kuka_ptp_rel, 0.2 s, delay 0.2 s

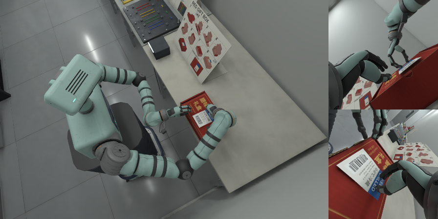R joints 55 40 -18 81 114 -107 -24, 569 -186 937, 13 0 -99, 5 100 1, 24, tips 10 21 104, 17 56 104, 4 60 105. L joints 59 6 -75 103 -5 -113 121, 461 -127 960, 80 -16 -58, -58 3 -81, 16, tips 13 -25 104, 18 -53 105, 4 -54 105. Torso joints 230. Base. Camera 280 -440 1859, 7 39 -92, 90 -42 -11

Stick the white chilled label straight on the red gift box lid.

R: PTP_REL {A1 -1.89, A2 1.13, A3 0.19, A4 3.72, A5 0.36, A6 0.32, A7 1.67}
R: GRIP(35.2)
R: SET_thumb({thumb_x 1.6, thumb_y -1.5, thumb_z 0.4})
R: SET_index({index_x 1.3, index_y 1.6, index_z 0.1})
L: PTP_REL {A1 -2.67, A2 4.59, A3 3.29, A4 6.03, A5 3.63, A6 -2.91, A7 -2.26}
L: GRIP(16.4)
SET_torso({t1 0.9})
